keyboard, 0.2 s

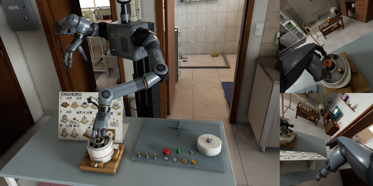R -410 426 1218, 0 100 0, -67 0 -74, 96, tips 17 -13 122, 29 106 123, 6 107 125, -18 107 121. L -273 716 868, -13 99 4, 10 -2 99, 13, tips 17 -25 108, 26 -66 109, 6 -44 66, -13 -42 58. Camera 1717, -4 48 88, 100 8 0

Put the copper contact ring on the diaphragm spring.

L> f2 i1 j2 x13
